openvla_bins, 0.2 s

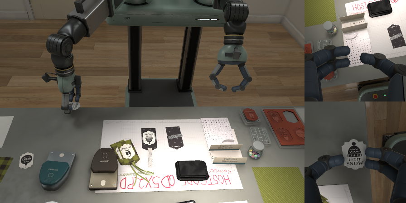R -290 16 938, -5 76 65, 5 -65 76, 33, tips 0 -27 130, 12 23 131, -12 23 131. L 248 -32 835, -5 99 15, -98 -7 18, 15, tips 0 17 130, 12 -16 131, -12 -16 131. Camera 703, 4 -73 -69

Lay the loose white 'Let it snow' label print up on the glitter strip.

144 122 119 111 108 120 37 128 128 128 128 128 128 128 128 128 128 128 128 128 128 128 31 128 128 128 128 128 128 128 128 128
